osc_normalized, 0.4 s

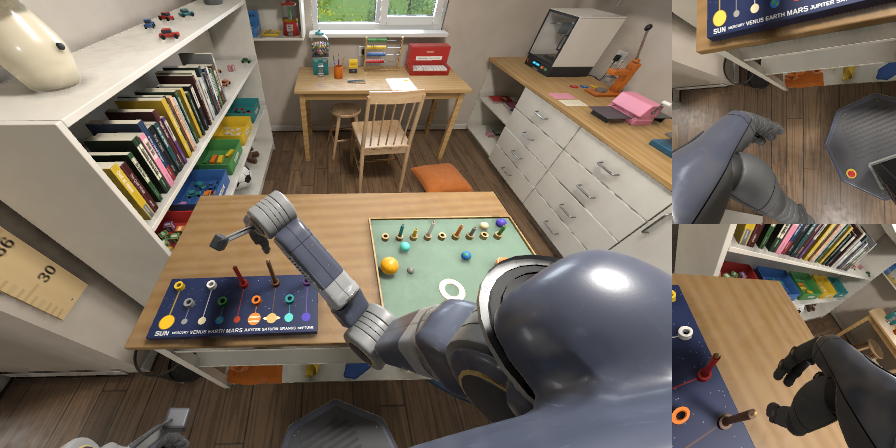R 552 -41 199, 3 0 -100, 99 15 3, 27, tips 15 26 125, 24 67 126, 7 68 125, -10 40 66, -21 39 59. L 187 214 135, -52 -9 -85, -84 -14 53, 96, tips 15 12 123, 21 -106 124, 4 -106 125, -13 -107 122, -28 -104 102. Base. Head -26 48. Camera 103 -35 729, 60 -30 -74, -45 -90 0

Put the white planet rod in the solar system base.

[-0.087, -0.568, -0.047, -0.005, -0.002, -0.275, 0.45, 0.000, 0.000, 0.000, 0.000, 0.000, 0.000, 0.000, 0.000, 0.000, 0.000, 0.000, 0.000, 0.000, 0.000, 0.000, -0.001, -0.002, 0.001, 0.000, 0.000, 0.000, -1.00, 0.000, 0.000, 0.000, 0.000, 0.000, 0.000, 0.000, 0.000, 0.000, 0.000, 0.000, 0.000, 0.000, 0.000, 0.000, 0.000, 0.000, 0.000, 0.000, 0.000]
